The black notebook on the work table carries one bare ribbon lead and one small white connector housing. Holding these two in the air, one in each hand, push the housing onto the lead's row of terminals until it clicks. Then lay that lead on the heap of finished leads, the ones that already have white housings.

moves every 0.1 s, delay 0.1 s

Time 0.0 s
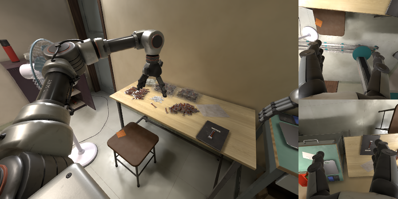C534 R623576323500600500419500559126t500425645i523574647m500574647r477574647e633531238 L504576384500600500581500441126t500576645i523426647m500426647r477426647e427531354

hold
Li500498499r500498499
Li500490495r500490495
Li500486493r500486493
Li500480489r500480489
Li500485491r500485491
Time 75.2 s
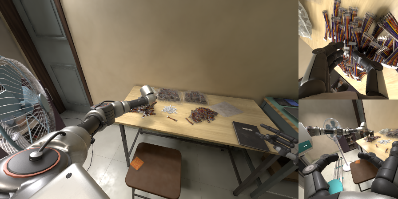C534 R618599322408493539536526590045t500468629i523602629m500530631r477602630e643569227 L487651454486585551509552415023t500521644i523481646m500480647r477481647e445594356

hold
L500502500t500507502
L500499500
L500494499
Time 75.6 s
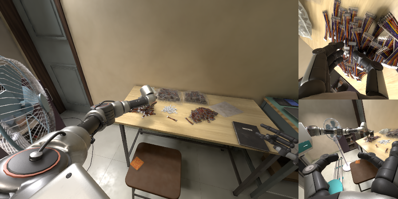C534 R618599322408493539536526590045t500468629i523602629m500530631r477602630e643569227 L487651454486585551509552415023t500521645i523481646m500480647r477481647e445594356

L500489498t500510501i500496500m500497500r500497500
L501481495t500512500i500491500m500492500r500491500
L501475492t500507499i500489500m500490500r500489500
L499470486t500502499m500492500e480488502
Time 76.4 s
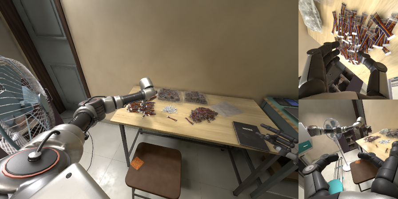C534 R618599322408493539536526590045t500468629i523602629m500530631r477602630e643569227 L487632444486585552509553416045t500533645i523470646m500470647r477470647e432588356

L496467471
L497475478
L498484486
L499493494
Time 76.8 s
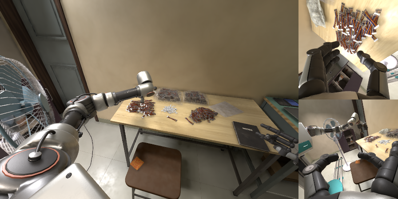C534 R618599322408493539536526590045t500468629i523602629m500530631r477602630e643569227 L485618432487585552509553416045t500533645i523470646m500470647r477469647e423584355

hold
hold
hold
hold
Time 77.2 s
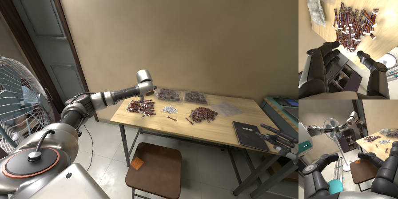C534 R618599322408493539536526590045t500468629i523602629m500530631r477602630e643569227 L485616430486585551509553415045t500533645i523470646m500470647r477469647e423584355

hold
hold
hold
hold
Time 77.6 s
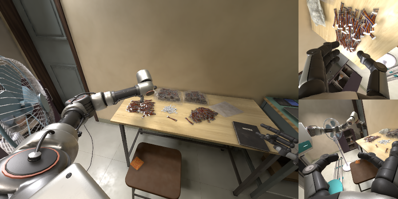C534 R618599322408493539536526590045t500468629i523602629m500530631r477602630e643569227 L485616430486585551509552415045t500533645i523470646m500470647r477469647e423584355

hold
hold
hold
hold
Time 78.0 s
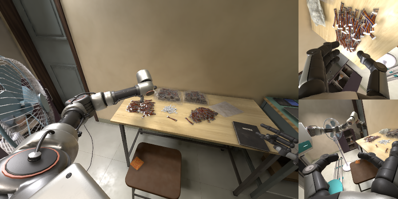C534 R618599322408493539536526590045t500468629i523602629m500530631r477602630e643569227 L485616430486585551509552415045t500533645i523470646m500470647r477469647e423584355

done
